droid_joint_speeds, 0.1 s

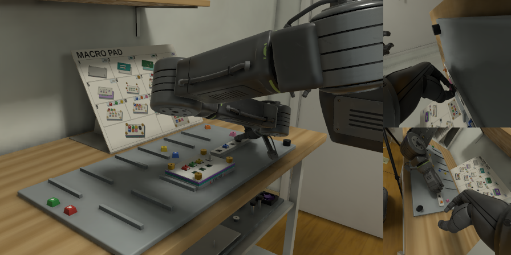R joints 112 112 -106 137 100 -64 -20, 327 -331 154, 0 0 -100, 72 70 0, 12, tips 13 22 104, 13 57 106, 5 36 62, -9 34 55, -18 33 50. L joints 75 0 -114 106 -4 -66 30, 428 -181 36, 86 -2 -50, 1 100 -1, 2, tips 12 -28 105, 13 -49 106, 5 -37 57, -8 -34 51, -18 -34 46. Torso joints 670. Base. Camera -41 673 361, 58 -76 -30, -79 -61 3

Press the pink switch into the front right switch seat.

[0.00, 0.00, 0.00, 0.00, 0.00, 0.00, 0.00, 0.85, 0.000, 0.000, 0.000, 0.000, 0.000, 0.000, 0.000, 0.000, 0.000, 0.000, 0.000, 0.000, 0.000, 0.000, 0.000, -0.04, 0.00, 0.00, -0.03, -0.03, 0.01, -0.01, 1.00, 0.000, 0.000, 0.000, 0.000, 0.000, 0.000, 0.000, 0.000, 0.000, 0.000, 0.000, 0.000, 0.000, 0.000, 0.000, 0.000, 0.000, 0.000, 0.00]
